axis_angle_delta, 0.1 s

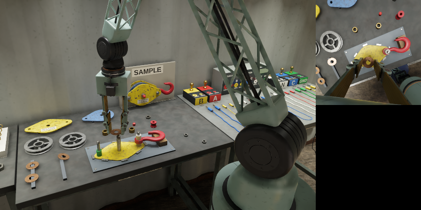R 289 -539 133, 2 0 -100, -87 50 -2, 46. Camera 520 376 694, -38 -82 -44, -91 42 1

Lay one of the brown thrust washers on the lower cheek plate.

position: -0.8 -0.1 -0.4; rotation: -0.15 0.99 0.07 1.1; gripper: 3.4
